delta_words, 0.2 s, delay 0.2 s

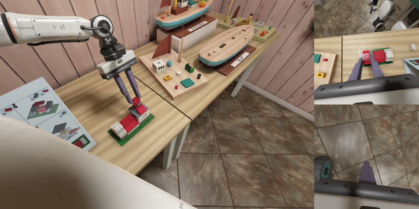R 385 972 -252, 32 94 6, 85 -26 -45, 0. L -92 440 378, 30 91 -28, -68 0 -73, 31. Base. Head 25 52. Camera 1305, 0 79 62, 100 0 0

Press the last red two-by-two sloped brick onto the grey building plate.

R right 0 L down 19 away 1 tipleft 1 close 30
